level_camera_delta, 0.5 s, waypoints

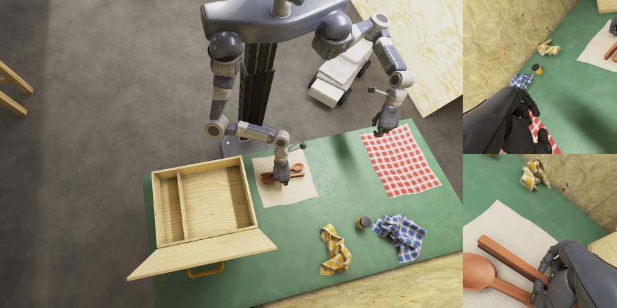R 247 1195 373, -1 100 -1, 13 -1 -99, 2, tips 18 34 106, 19 58 108, 6 44 64, -10 42 57, -21 42 52. L 641 998 538, 0 100 0, 11 0 99, 11, tips 18 -28 107, 17 -65 108, 7 -43 74, -10 -40 66, -21 -39 59. Base. Camera 2060, 0 92 39, 100 0 0

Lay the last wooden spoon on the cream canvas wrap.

R500500500500500500505t500496500i500503500m500500500r500500500l501499501 L500500500500500500499t500500500i500499500m500500500r500500500l500500500 B500500500
